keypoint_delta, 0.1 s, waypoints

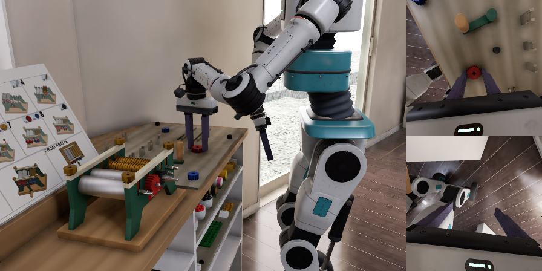R 271 559 1510, 28 94 -19, 10 16 98, 128. L -26 404 1182, 0 100 1, -88 0 48, 44. Base. Camera 1175, -1 30 95, 100 2 0

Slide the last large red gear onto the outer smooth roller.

R501500500497500500497501500 L500499500525500485473501513 B500500500
